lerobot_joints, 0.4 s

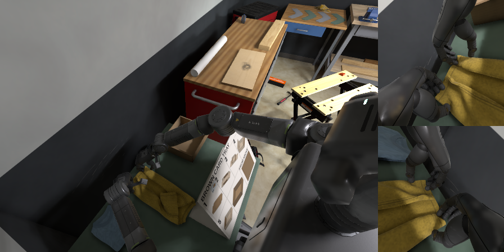R joints 72 5 -113 42 101 -23 -4, 600 7 820, -2 2 -100, 76 65 0, 31, tips 15 23 124, 22 69 125, 4 70 125, -13 70 122, -27 72 109. L joints 37 11 -29 61 36 -55 -15, 591 121 821, -2 -3 -100, -86 51 0, 31, tips 15 -24 124, 21 -70 125, 4 -70 125, -12 -71 122, -27 -73 109. Torso joints 395. Base. Camera 135 215 1689, 41 -50 -76, -80 -60 -2
{"right_j1.pos": 71.6, "right_j2.pos": 4.5, "right_j3.pos": -113.4, "right_j4.pos": 42.1, "right_j5.pos": 100.9, "right_j6.pos": -23.0, "right_j7.pos": -4.5, "right_grip.pos": 33, "right_thumb_x.pos": 14.8, "right_thumb_y.pos": 23.4, "right_thumb_z.pos": 124.4, "right_index_x.pos": 21.6, "right_index_y.pos": 69.5, "right_index_z.pos": 125.2, "right_middle_x.pos": 3.9, "right_middle_y.pos": 70.2, "right_middle_z.pos": 125.5, "right_ring_x.pos": -12.9, "right_ring_y.pos": 70.1, "right_ring_z.pos": 121.9, "right_little_x.pos": -27.3, "right_little_y.pos": 72.3, "right_little_z.pos": 108.9, "left_j1.pos": 37.2, "left_j2.pos": 11.4, "left_j3.pos": -28.6, "left_j4.pos": 60.7, "left_j5.pos": 36.1, "left_j6.pos": -55.3, "left_j7.pos": -15.4, "left_grip.pos": 32, "left_thumb_x.pos": 14.8, "left_thumb_y.pos": -23.7, "left_thumb_z.pos": 124.1, "left_index_x.pos": 21.0, "left_index_y.pos": -69.7, "left_index_z.pos": 125.2, "left_middle_x.pos": 4.1, "left_middle_y.pos": -70.0, "left_middle_z.pos": 124.9, "left_ring_x.pos": -12.3, "left_ring_y.pos": -70.9, "left_ring_z.pos": 121.9, "left_little_x.pos": -27.5, "left_little_y.pos": -72.6, "left_little_z.pos": 109.4, "t1.pos": 395.3, "forward.pos": 0.0, "left.pos": 0.0, "turn_left.pos": 0.0}

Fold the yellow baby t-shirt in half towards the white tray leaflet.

{"right_j1.pos": 71.1, "right_j2.pos": 4.2, "right_j3.pos": -113.0, "right_j4.pos": 41.3, "right_j5.pos": 101.1, "right_j6.pos": -23.1, "right_j7.pos": -5.2, "right_grip.pos": 30, "right_thumb_x.pos": 15.3, "right_thumb_y.pos": 26.9, "right_thumb_z.pos": 123.9, "right_index_x.pos": 20.6, "right_index_y.pos": 68.6, "right_index_z.pos": 125.1, "right_middle_x.pos": 3.9, "right_middle_y.pos": 68.6, "right_middle_z.pos": 125.0, "right_ring_x.pos": -12.9, "right_ring_y.pos": 66.1, "right_ring_z.pos": 121.9, "right_little_x.pos": -27.3, "right_little_y.pos": 68.3, "right_little_z.pos": 108.9, "left_j1.pos": 37.2, "left_j2.pos": 11.2, "left_j3.pos": -28.6, "left_j4.pos": 60.2, "left_j5.pos": 36.2, "left_j6.pos": -54.9, "left_j7.pos": -15.6, "left_grip.pos": 28, "left_thumb_x.pos": 15.3, "left_thumb_y.pos": -28.2, "left_thumb_z.pos": 123.5, "left_index_x.pos": 21.0, "left_index_y.pos": -67.7, "left_index_z.pos": 125.1, "left_middle_x.pos": 4.1, "left_middle_y.pos": -69.0, "left_middle_z.pos": 124.8, "left_ring_x.pos": -12.3, "left_ring_y.pos": -66.9, "left_ring_z.pos": 121.9, "left_little_x.pos": -27.5, "left_little_y.pos": -69.1, "left_little_z.pos": 109.4, "t1.pos": 395.3, "forward.pos": 0.0, "left.pos": 0.0, "turn_left.pos": 0.0}
